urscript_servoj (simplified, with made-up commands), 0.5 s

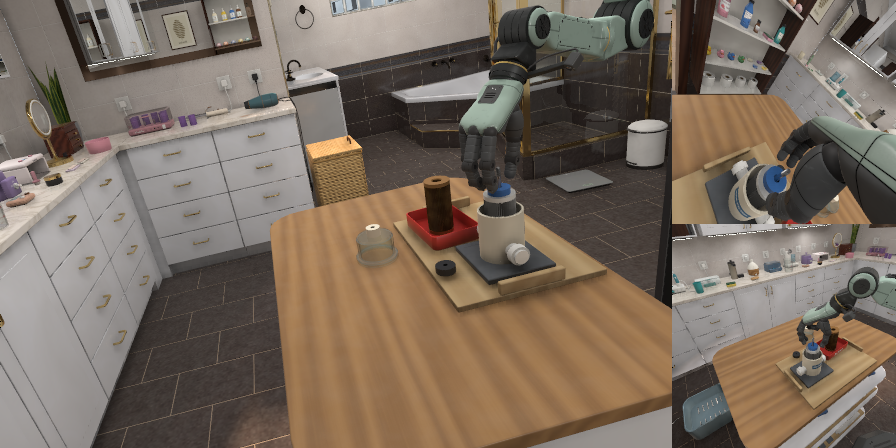R joints -44 1 103 2 -68 -3, 425 376 965, 0 0 -100, 68 74 0, 50, tips 19 21 149, 31 91 150, 8 91 150, -13 49 79. Torso joints 837. Camera 532 1219 1271, 22 -90 -39, -97 -16 -18
servoj([-0.7760, 0.0259, 1.7981, 0.0353, -1.1809, -0.0542])
rq_move(144)
set_thumb([0.019, 0.021, 0.149])
set_index([0.031, 0.091, 0.150])
set_middle([0.008, 0.091, 0.150])
set_ring([-0.013, 0.049, 0.079])
set_torso([0.837])

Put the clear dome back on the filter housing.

servoj([-0.7379, 0.0652, 1.8605, 0.0582, -1.2852, -0.0876])
rq_move(150)
set_thumb([0.019, 0.024, 0.149])
set_index([0.031, 0.089, 0.150])
set_middle([0.008, 0.089, 0.150])
set_ring([-0.013, 0.048, 0.079])
